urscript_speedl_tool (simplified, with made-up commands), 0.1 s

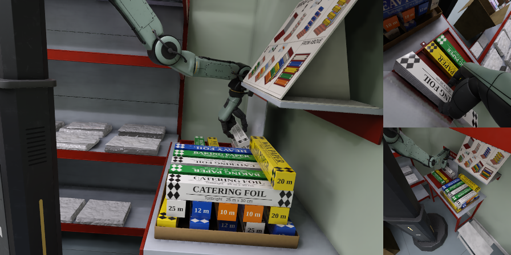R 227 299 1147, 54 82 21, -84 55 1, 24, tips 19 28 148, 19 88 150, 8 54 76, -13 52 67. Base. Camera 1210, 2 25 97, 100 -7 0

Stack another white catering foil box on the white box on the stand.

speedl(in_tool([0.020, 0.034, 0.068, -0.12, 0.06, 0.06]), a=5)
rq_move(235)
set_thumb([0.000, 0.000, 0.000])
set_index([0.000, 0.000, 0.000])
set_middle([0.000, 0.000, 0.000])
set_ring([0.000, 0.000, 0.000])
set_base([0.000, 0.000, 0.00])
